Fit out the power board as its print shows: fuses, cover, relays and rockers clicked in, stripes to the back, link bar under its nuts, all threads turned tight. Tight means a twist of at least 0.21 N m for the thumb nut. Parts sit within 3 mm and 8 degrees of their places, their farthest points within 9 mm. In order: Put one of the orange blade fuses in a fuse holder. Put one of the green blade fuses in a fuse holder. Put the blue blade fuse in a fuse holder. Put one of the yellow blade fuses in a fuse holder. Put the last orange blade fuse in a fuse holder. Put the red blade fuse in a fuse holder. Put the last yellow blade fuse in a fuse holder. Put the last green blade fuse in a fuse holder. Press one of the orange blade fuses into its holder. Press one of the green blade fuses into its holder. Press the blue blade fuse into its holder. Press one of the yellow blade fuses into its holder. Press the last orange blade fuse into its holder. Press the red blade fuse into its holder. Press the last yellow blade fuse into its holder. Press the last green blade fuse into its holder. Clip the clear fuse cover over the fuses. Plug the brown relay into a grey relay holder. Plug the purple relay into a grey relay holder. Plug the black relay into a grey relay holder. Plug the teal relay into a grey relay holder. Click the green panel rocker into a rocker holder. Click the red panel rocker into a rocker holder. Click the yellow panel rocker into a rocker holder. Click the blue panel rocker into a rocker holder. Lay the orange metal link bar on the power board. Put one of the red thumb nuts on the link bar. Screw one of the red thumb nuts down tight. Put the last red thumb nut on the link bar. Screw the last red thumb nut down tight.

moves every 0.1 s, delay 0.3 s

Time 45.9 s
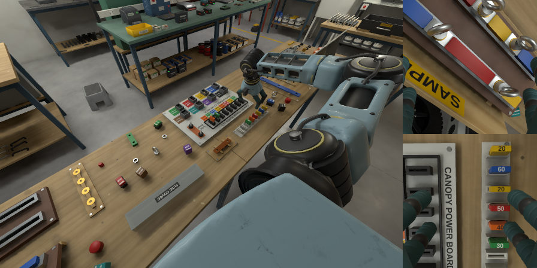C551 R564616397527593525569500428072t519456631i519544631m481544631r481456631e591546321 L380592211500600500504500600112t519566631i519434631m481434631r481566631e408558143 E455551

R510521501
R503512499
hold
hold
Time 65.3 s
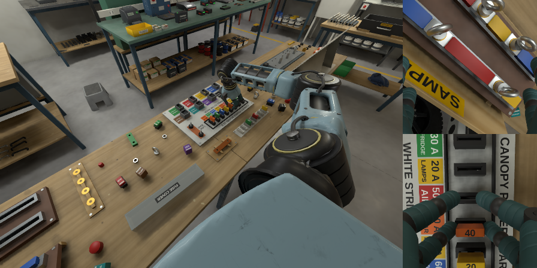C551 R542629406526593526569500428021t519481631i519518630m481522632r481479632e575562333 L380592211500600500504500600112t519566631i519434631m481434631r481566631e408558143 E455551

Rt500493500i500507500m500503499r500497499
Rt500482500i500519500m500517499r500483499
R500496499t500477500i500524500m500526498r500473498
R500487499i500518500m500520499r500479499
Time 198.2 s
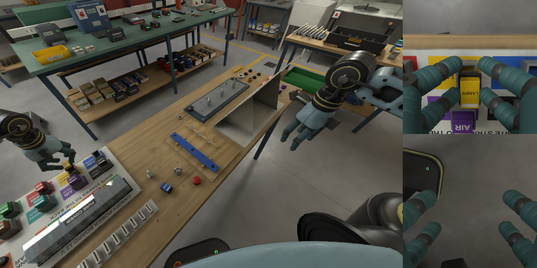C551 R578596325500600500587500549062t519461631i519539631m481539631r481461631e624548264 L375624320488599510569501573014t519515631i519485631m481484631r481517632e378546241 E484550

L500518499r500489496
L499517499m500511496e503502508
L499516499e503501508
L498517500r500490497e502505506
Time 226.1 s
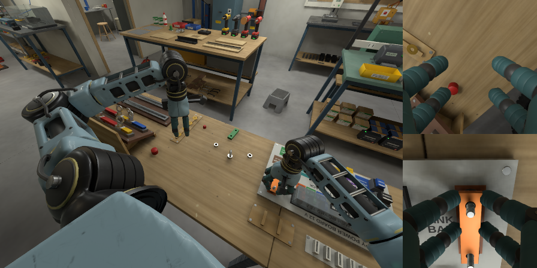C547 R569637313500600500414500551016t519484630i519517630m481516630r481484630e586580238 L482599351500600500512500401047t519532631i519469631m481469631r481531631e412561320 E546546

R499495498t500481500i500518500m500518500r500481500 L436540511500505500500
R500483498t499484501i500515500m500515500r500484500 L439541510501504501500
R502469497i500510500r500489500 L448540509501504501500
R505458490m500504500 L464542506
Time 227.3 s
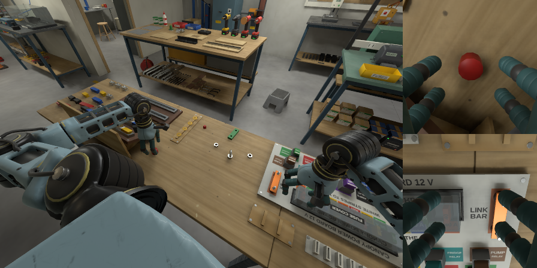C547 R578617295500600501414499551054t518465631i519535631m481535631r481465631e601576223 L447634357500600500504500400054t519535631i519465631m481465631r481535631e401570297 E546546

R535485424
R535484423
R535484423
R535485423
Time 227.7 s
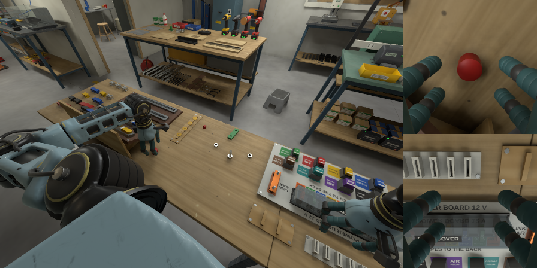C547 R590611269500600501414500551054t518465631i519535631m481535631r481465631e611572197 L447634358500600500504500400054t519535631i519465631m481465631r481535631e401571297 E546546

R535485424
R535484424
R534484425
R531485432
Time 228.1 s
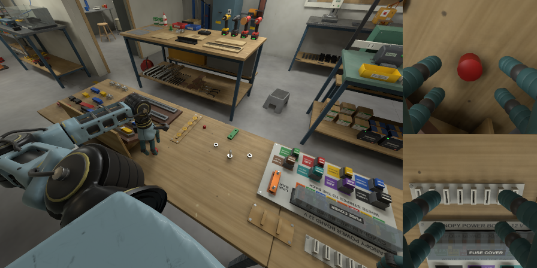C547 R603606243500600501414499551054t518465631i519535631m481535631r481465631e609565167 L447634358500600500504500400054t519535631i519465631m481465631r481535631e400571297 E546546

R526488442
R518491459
R511495475
hold
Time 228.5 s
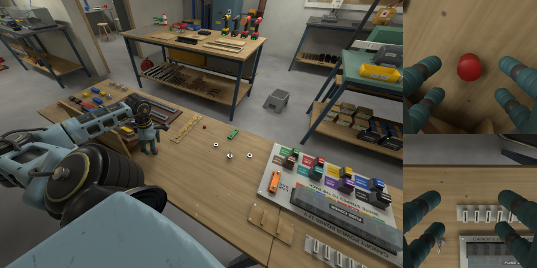C547 R615600217500600501414500550054t518465631i519535631m481535631r481465631e595552143 L447634358500600500504500400054t519535631i519465631m481465631r481535631e401571298 E546546

R502499496
hold
R500500499
hold
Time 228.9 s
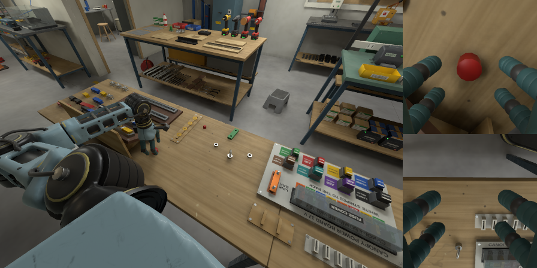C547 R620598206500600500414500550054t518465631i519535631m481535631r481465631e588546137 L447634358500600500504500400054t519535631i519465631m481465631r481535631e401571298 E546546

hold
hold
R500500499
R500500498
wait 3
L499506499500508500500t500494500i500506500m500506500r500494500
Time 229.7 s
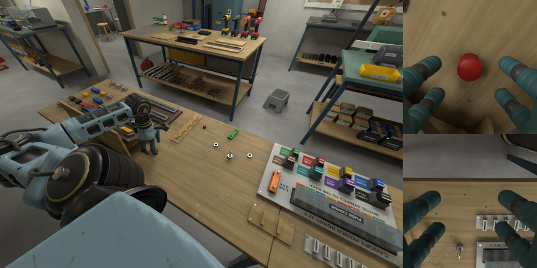C547 R620598206500600500414500551054t518465631i519535631m481535631r481465631e587546137 L447634358500600500504500400054t519535631i519465631m481465631r481535631e401571298 E546546

L499511499500516500500t500488500i500512500m500512500r500488500
L499515499500522500500t500488500i500512500m500512500r500488500
L499515499500522500500t500487500i500512500m500512500r500488500e501499503
L499510499500515500500t500487500i500512500m500512500r500488500
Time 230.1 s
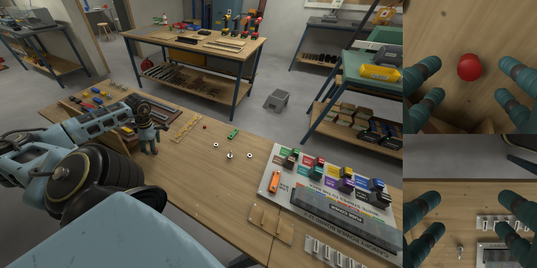C547 R620598205500600500414500551054t518465631i519535631m481535631r481465631e587546137 L447634358500600500501500400052t519534631i519466631m481466631r481534631e401570298 E546546

Lt500488500i500512500m500512500r500489500
L500501499500502500500t500494500i500505500m500506500r500495500
Lt500497500i500505500m500505500r500495500
Lt500497499i500503499m500503499r500498499
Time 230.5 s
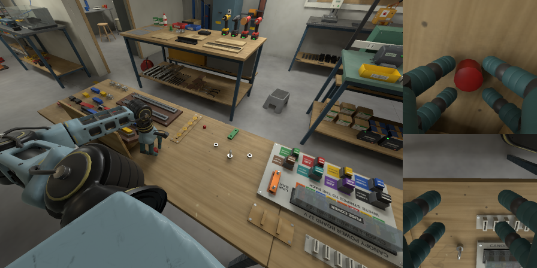C547 R621598205500600500414500551054t518465631i519535631m481535631r481465631e587546137 L447640358500600500476500403017t519515632i519482631m481482631r481518631e401570299 E546546

L499499500t500494497i500508497m500508497r500493497
L499497500t500492496i500511495m500511495r500490496
L499491500
L500476499i500509496m500509496r500492497
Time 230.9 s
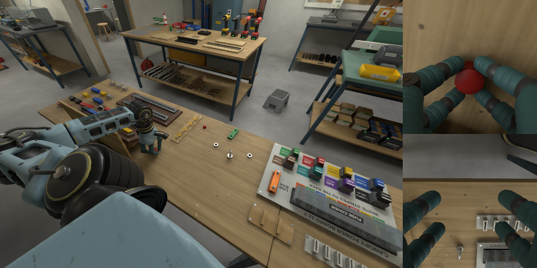C547 R620598205500600500414500551054t518465631i519535631m481535631r481465631e587546137 L447640358500600500475500403008t519511632i519487631m481488631r481513631e401569299 E546546

L501461499500499500500e499499497
L508452498500492500500t500494498i500509496m500509496r500492497
L517452495500483500500t500493498i500510496m500510496e503501507
L531466492500469500500e506500516
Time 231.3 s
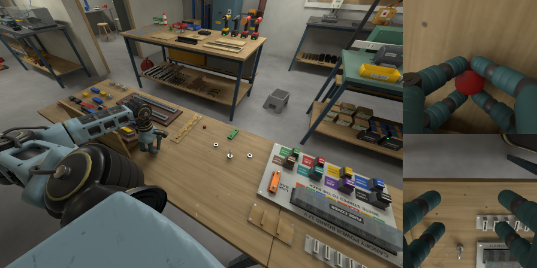C547 R621598205500600500414500551054t518465631i519535631m481535631r481465631e587546137 L446636358500600500475500403002t519508630i519490630m481491630r481509629e401569298 E546546

L545481489500455500500r500491496e510499525
R500500500 L555493486499445501500e514494534
L561498485499439500500i500509497r500492497e519490540
L563500484500436500500t499495498i500508497m500507497r500493498e524485544
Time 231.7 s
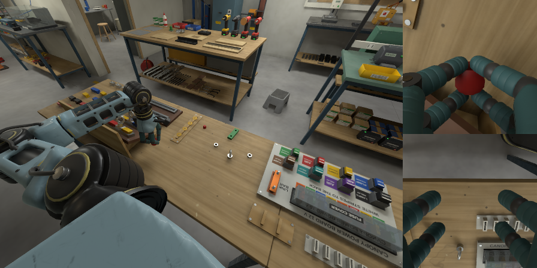C547 R621598205500600500414500551054t518465631i519535631m481535631r481465631e587546137 L452621357500600500493500400001t519508630i519491630m481492630r481509629e401569300 E546546

L564500484500435499500i500507497r500494498e529479546
L563499484501435499500t499496498i500506497m500505498r500495498
L564499483500436499500i500505498m500504498r500496498
L564499483500436499500t499497499i500504499m500504499r500497499
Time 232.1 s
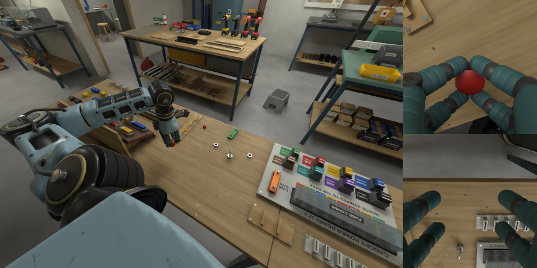C547 R620598205500600500414500551054t518465631i519535631m481535631r481465631e587546137 L473619352499600500561500421001t519507630i519490630m481492630r481509630e407566313 E546546

L565500483500435499500t499498499i500505499
L564500483500435499500t499497499i500507498m500506498r500495498
L564500483500435499500i500506498
L564499483500435499500t500497499i500505498m500505498r500497499
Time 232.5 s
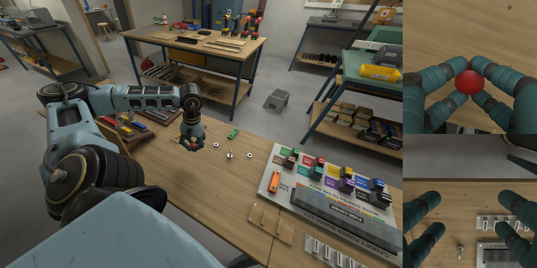C547 R620598205500600500414500551054t518465631i519535631m481535631r481465631e587546137 L496619346499600500599501488002t519508630i519490630m481491630r481509630e422555330 E546546

L565499484501435499500t500498499i500503499m500503499r500498499e569482515
L565500484501435499500t500499499i500502499m500502499
L565499484501435499500r500499499
L564499483500435499500
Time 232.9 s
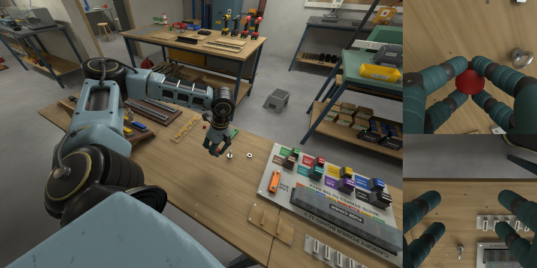C547 R620598205500600500414500551054t518465631i519535631m481535631r481465631e587546136 L518619340499600500577501564002t519509631i519490630m481491630r481510630e444547341 E546546

L564499483500436498500t499496498i500506497m500506497r500495498
L564500484501436499500t499493497i500510495m500510495r500490496e563499487
L563500484501436499500t499493497i500511495m500511495r500489496e563498481
L560501485501439499500
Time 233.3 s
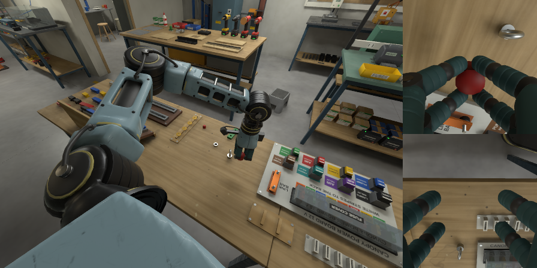C547 R620598205500600500414500551054t518465631i519535631m481535631r481465631e587546136 L544619334498600500497500600003t519509630i519490630m481491630r481510630e475542342 E546546

L555503486501444498500t499492497e553501474
L542512490501457498500
L528521493500471498500
L513521497500485498500
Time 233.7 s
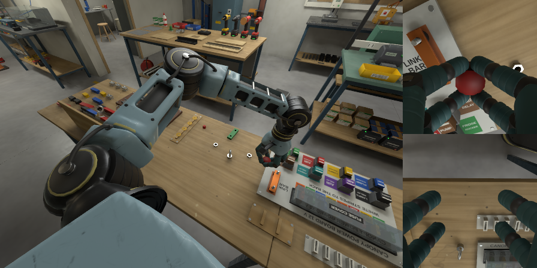C547 R620598205500600500414500551054t518465631i519535631m481535631r481465631e586546136 L566620329498600500428499570000t519508630i519491630m481492629r481509630e496543335 E546546

L504515500i500509496m500509496r500492496
L500507501t499494498i500508497m500508497r500493497
hold
L499500500i500507497m500507497
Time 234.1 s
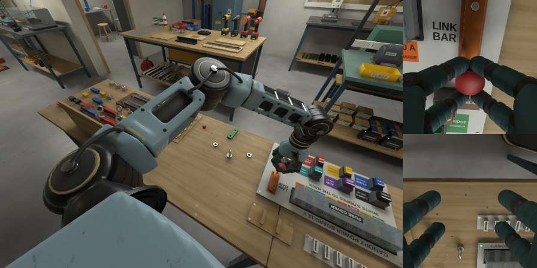C547 R620598205500600500414500551054t518465631i519535631m481535631r481465631e586546137 L576625326499600499410499543000t519507630i519491630m481492630r481509630e503546331 E546546

L499499500500500500500t499495498i500506497m500506497r500495498
Lt499497499i500505498m500504498r500497499
Lt499498499i500503499m500503499r500498499
Lm500502499r500499499
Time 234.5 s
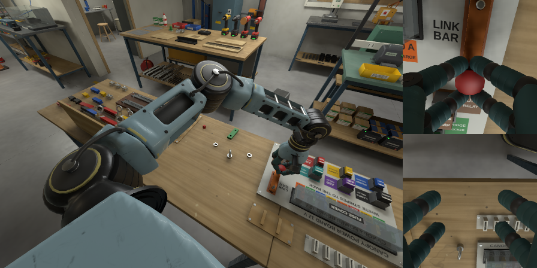C547 R620598205500600500414500551054t518465631i519535631m481535631r481465631e586546136 L576627326500600500409500541000t519507630i519491630m481492630r481509630e504547331 E546546

Li500502500r500499500
Lt500498499i500503499
L498500501i500505498m500504498r500497499
hold
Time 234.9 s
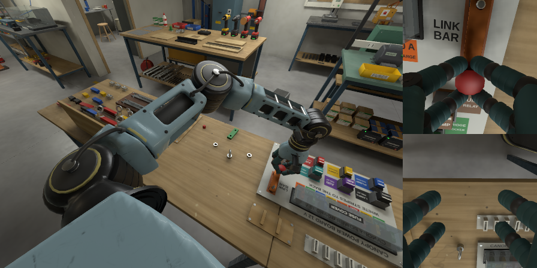C547 R620598205500600500414500551054t518465631i519535631m481535631r481465631e586546136 L576627326500600500409500541002t519508630i519490630m481491630r481510630e504547330 E546546

Lm500504499
Lt499496498i500505498m500505498r500496498
Lt499495498i500506498m500506498r500495498
hold
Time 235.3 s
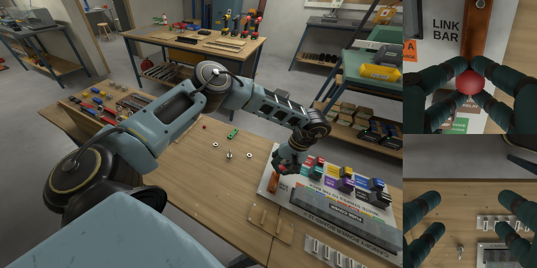C547 R620598205500600500414500551054t518465631i519535631m481535631r481465631e586546136 L576627326500600500409500541002t519508630i519490630m481491630r481510630e504547331 E546546

Lt499495498i500507497m500507497r500494497
L498500499501500500500
L498503499502500500500m500506498r500495498
L498506500t499496499i500506498
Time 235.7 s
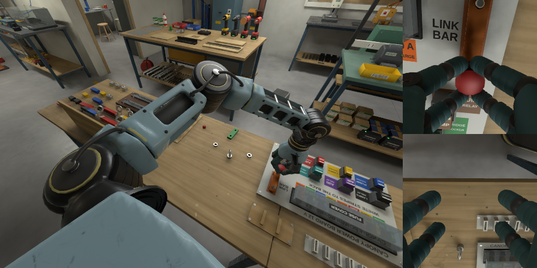C547 R620598205500600500414500551054t518465631i519535631m481535631r481465631e586546136 L576627326500600500409500541001t519508630i519490630m481491630r481509630e504547331 E546546

L498509500
L498510500
L498509500500503500500i500505498m500504498r500496499
L499506500500509500500t499498499i500503499m500503499r500498500
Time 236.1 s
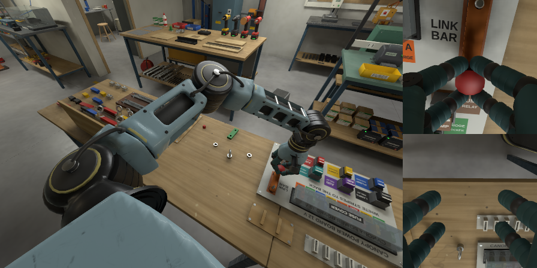C547 R620598205500600500414500551054t518465631i519535631m481535631r481465631e586546136 L576629326499600501409499541001t519508630i519491630m481491630r481509630e504547330 E546546

L499503500500523499500i500502499m500501499r500499500
L498501500500542499500m500501500r500499500
L498501500500559500500t499499500i500501500r500499500
L499501500500568500500i500501500m500501500
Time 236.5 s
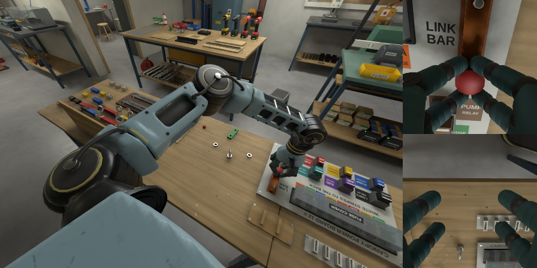C547 R620598205500600500414500551054t518465631i519535631m481535631r481465631e586546136 L576632326499600501411499545001t519508631i519490630m481491630r481510630e505549330 E546546

L499501500500571500500m500501500r500501500
L499501500500571500500i500501500m500499500
L499501500500572500500
L499501500500572500500
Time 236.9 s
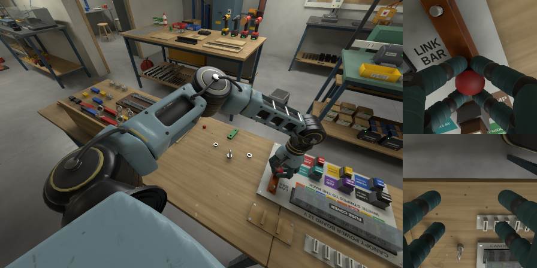C547 R620598205500600500414500551054t518465631i519535631m481535631r481465631e587546137 L576632326501600501464499593002t519508631i519489631m481491630r481510631e504551331 E546546

L499501500500572500500
L499501500500572500500e499504500
L499501500500572500500
L499501500499572499500
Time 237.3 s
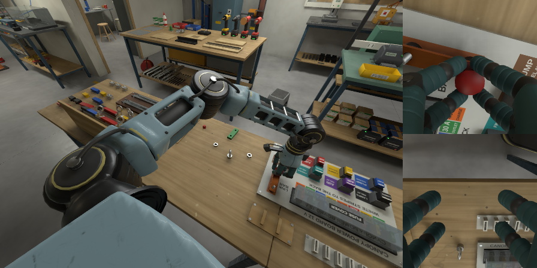C547 R620598205500600500414500551054t518465631i519535631m481535631r481465631e587546137 L576632326501600500549499587002t519508631i519489631m481490630r481511630e503553332 E546546

L498501500499572499500
L498501500500572500500
L498501500500572500500
L499501500500572500500
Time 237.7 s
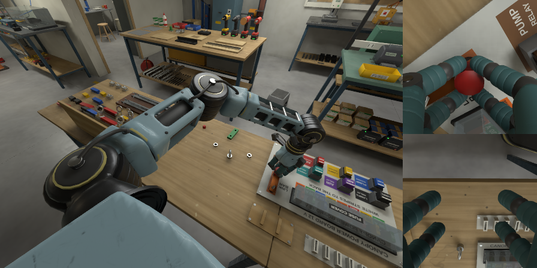C547 R620598205500600500414500551054t518465631i519535631m481535631r481465631e586546137 L576632326500600499596500528002t519507631i519489631m481490630r481511630e503554332 E546546

L498501500500572500500e501502499
L498501500500572499500
L498501500499572500500
L499500500499572500500
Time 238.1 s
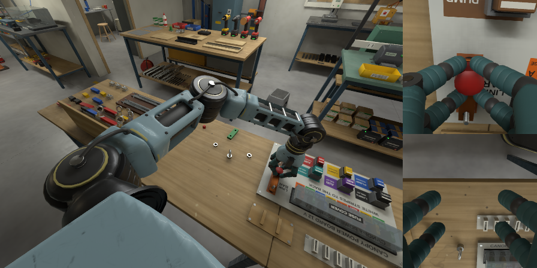C547 R620598205500600500414500551054t518465631i519535631m481535631r481465631e586546137 L576632326499600499582500443002t519507631i519489631m481490630r481511630e503556332 E546546

L499501500500572500500
L499501500500572500500
L498501500500572500500e501500499
L499501500500572500500
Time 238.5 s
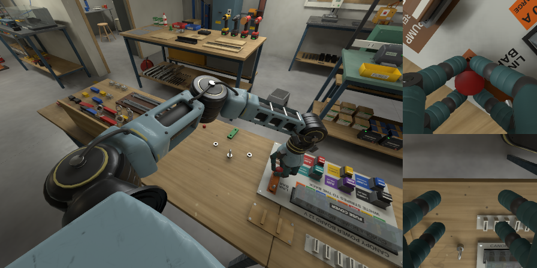C547 R620597205500600500414500551054t518465631i519535631m481535631r481465631e586546137 L576631326499600499508499400002t519507631i519489631m481490630r481511630e503556332 E546546

L499501500500570500500
L499501500500565500500
L499501500500551500500
L499500500500532500500
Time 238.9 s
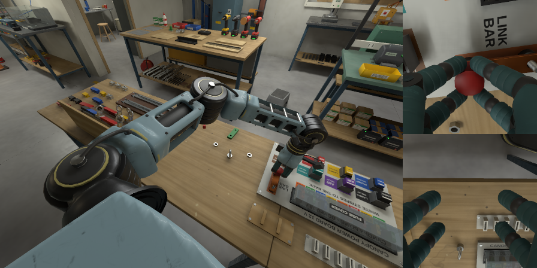C547 R620598205500600500414500551054t518465631i519535631m481535631r481465631e587546137 L576632326499600501428499431002t519508631i519489631m481490630r481511630e503556332 E546546

L499500500500515500500
hold
hold
hold
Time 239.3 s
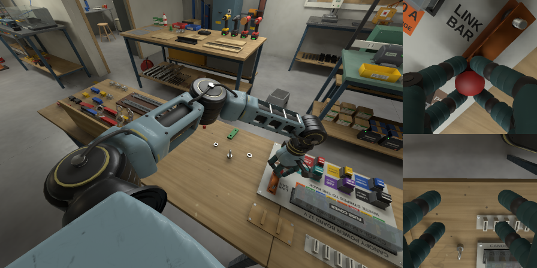C547 R620598205500600500414500551054t518465631i519535631m481535631r481465631e587546137 L576632326499600501400499492002t519508631i519489631m481490630r481512631e503557332 E546546

L499501500500497500500i500500499
L499501500500491500500t500503500i500498500m500498501r500501500
L499500500500473500500t500507500i500494500m500494501r500505500
L499500500500454500500t500510501i500492501m500491501r500507501
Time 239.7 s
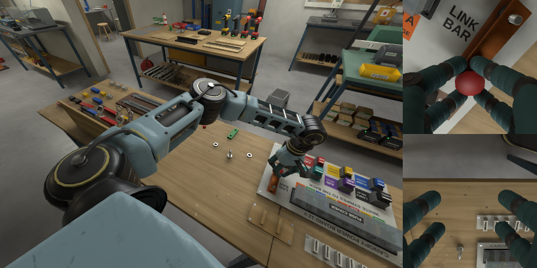C547 R620598205500600500414500551054t518465631i519535631m481535631r481465631e587546137 L576632326499600501400499494002t519508631i519489631m481490630r481512631e503557332 E546546

L498500500500439500500t500509500m500492500r500507500
L498499500500433500500i500496500m500495500r500504500e501498499
L498499500500430500500t500502500m500498500r500502500
L498498500500429499500
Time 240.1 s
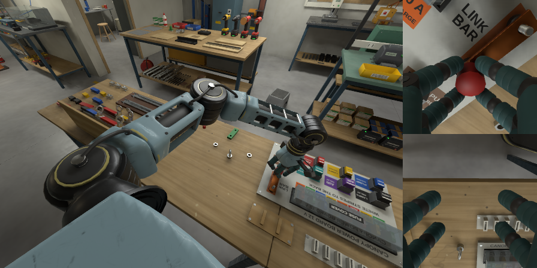C547 R620598205500600500414500551054t518465631i519535631m481535631r481465631e586546136 L576632326498600501410499457016t519516631i519484631m481484631r481516631e503557332 E546546

L499499500500429500500
L499499500500429500500
L499499500500429500500e502496499
L498499500501428500500
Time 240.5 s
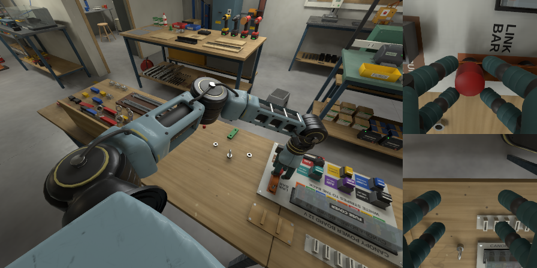C547 R620597205500600500414500551054t518465631i519535631m481535631r481465631e586546136 L576632326498600500463499407022t519519631i519481631m481481631r481519631e503556332 E546546

L498499500500428500500
L498499499500429500500
L498499500500429500500
L499499500500429500500
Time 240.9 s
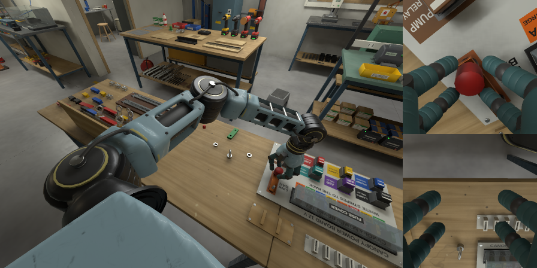C547 R620598205500600500414500551054t518465631i519535631m481535631r481465631e586546136 L576632326499600499558500419022t519519631i519481631m481481631r481519631e503555332 E546546

L499499500500429500500
L498499500500429500500
L498499500500428500500e503493498
L498499500500428501500
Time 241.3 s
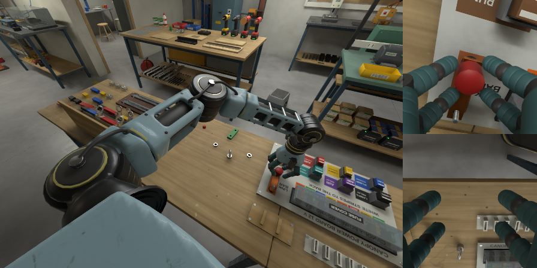C547 R620598205500600500414500551054t518465631i519535631m481535631r481465631e586546136 L576632326500600498599499483022t519519631i519481631m481481631r481519631e502555332 E546546

L499499499500429500500
L498499500500429500500
L498499499500429500500
L498499500500429500500
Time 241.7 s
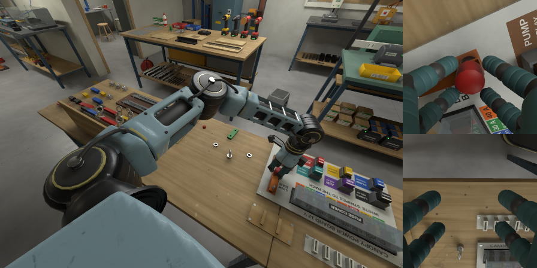C547 R620598205500600500414500551054t518465631i519535631m481535631r481465631e586546136 L576632326501600499575500566022t519519631i519481631m481481631r481519631e503553332 E546546

L499499500500429500500
L499499500500429500500
L499499500500431500500
L499499500500437500500
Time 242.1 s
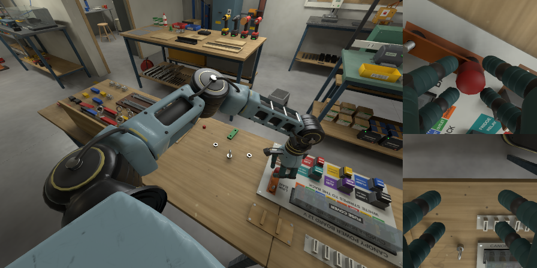C547 R620598205500600500414500551054t518465631i519535631m481535631r481465631e586546136 L576632326501600501486499599022t519519631i519481631m481481631r481519631e503551331 E546546

L499499500500455500500
L498499500499473500500
hold
L498499500500496500500
